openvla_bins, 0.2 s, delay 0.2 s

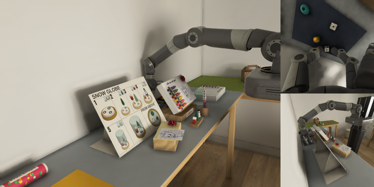R 62 63 1559, -2 96 29, -19 28 -94, 24, tips 0 -24 176, 30 125 157, 0 23 178, -30 125 157. Camera 518, -6 -96 -27

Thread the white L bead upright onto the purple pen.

128 128 128 128 128 128 27 128 131 128 128 128 128 128 125 128 128 128 128
